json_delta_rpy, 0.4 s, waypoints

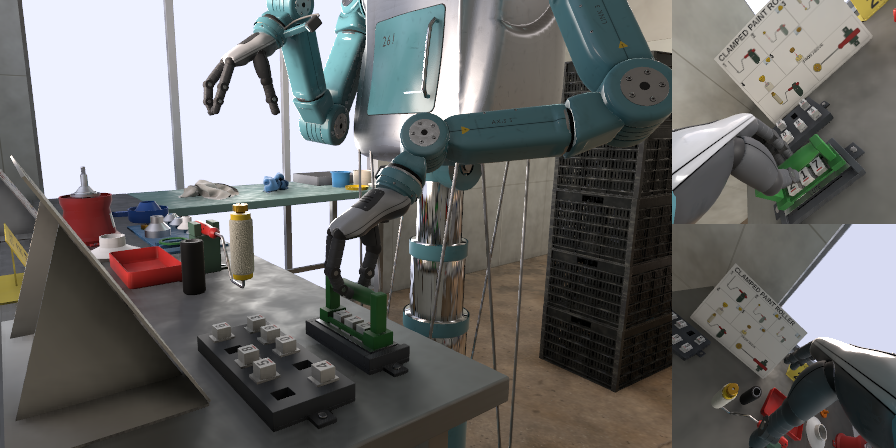R 395 -102 342, 0 0 -100, 100 0 0, 96, tips 15 -12 123, 21 106 124, 4 106 125. L 382 220 91, 2 -2 -100, -100 -4 -2, 14, tips 14 -32 124, 21 -61 125, 5 -62 124. Base. Camera 757 755 303, -53 -82 -19, -84 55 0

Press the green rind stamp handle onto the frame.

{"right": {"position": {"x": 1.8, "y": 0.4, "z": -0.5}, "rotation": {"roll": 0.0, "pitch": 0.1, "yaw": 0.0}}, "left": {"position": {"x": -1.0, "y": 1.2, "z": -5.2}, "rotation": {"roll": 0.1, "pitch": 0.6, "yaw": 0.0}, "grip": 0.00, "thumb": {"thumb_x": 7.4, "thumb_y": -44.7, "thumb_z": -25.7}, "index": {"index_x": -1.4, "index_y": 31.4, "index_z": -16.6}, "middle": {"middle_x": 0.4, "middle_y": 15.6, "middle_z": -7.5}}}
